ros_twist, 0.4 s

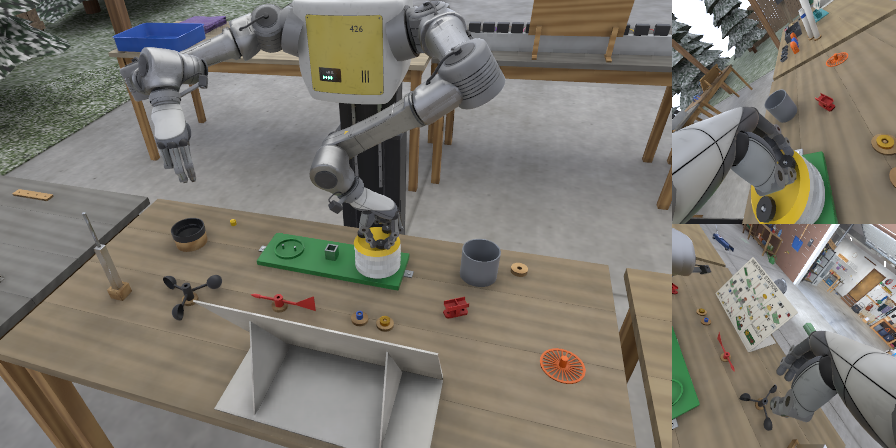R 626 -217 321, -1 0 -100, 86 50 0, 33, tips 15 26 134, 25 75 135, 7 75 135, -11 44 71. L 528 204 120, 0 0 -100, 38 -92 0, 16, tips 16 -33 133, 25 -64 135, 7 -66 135, -11 -45 62. Base. Camera 1404 446 847, -75 -30 -59, -33 94 -7

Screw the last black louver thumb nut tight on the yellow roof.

right_twist: {linear: {x: 0.000, y: 0.000, z: 0.000}, angular: {x: 0.00, y: 0.00, z: 0.00}}
right_gripper: {position: 0.033}
right_thumb: {thumb_x: 0.000, thumb_y: 0.000, thumb_z: 0.000}
right_index: {index_x: 0.000, index_y: 0.000, index_z: 0.000}
right_middle: {middle_x: 0.000, middle_y: 0.000, middle_z: 0.000}
right_ring: {ring_x: 0.000, ring_y: 0.000, ring_z: 0.000}
left_twist: {linear: {x: 0.000, y: 0.000, z: 0.000}, angular: {x: 0.01, y: 0.00, z: 0.00}}
left_gripper: {position: 0.017}
left_thumb: {thumb_x: -0.008, thumb_y: 0.082, thumb_z: 0.033}
left_index: {index_x: 0.006, index_y: -0.044, index_z: 0.016}
left_middle: {middle_x: 0.004, middle_y: -0.044, middle_z: 0.019}
left_ring: {ring_x: 0.000, ring_y: 0.002, ring_z: 0.005}
cmd_vel: {linear: {x: 0.000, y: 0.000}, angular: {z: 0.000}}
